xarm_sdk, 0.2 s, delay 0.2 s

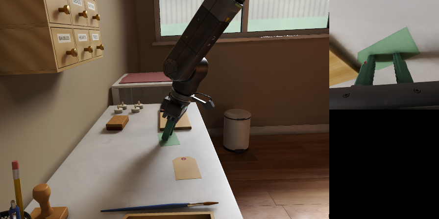R 608 103 16, 32 16 -93, -44 90 0, 30. Camera 127 565 316, 69 -65 -31, -70 -72 -5
arm.set_servo_cartesian([608.1, 102.6, 15.5, -179.9, 20.9, -153.6])
arm.set_gripper_position(231)

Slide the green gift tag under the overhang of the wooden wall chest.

arm.set_servo_cartesian([636.1, 138.5, 12.1, -180.1, 24.6, -153.6])
